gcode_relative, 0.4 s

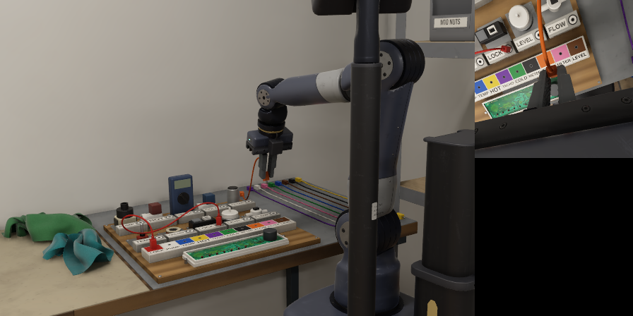R 395 16 185, 27 -9 -96, -22 -98 3, 13. Base. Camera -724 911 547, 79 -57 -22, -59 -81 -3

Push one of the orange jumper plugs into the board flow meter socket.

G91 G1 X12.2 Y20.0 Z-67.4 A-2.6 B-15.2 C-1.2 S0.0
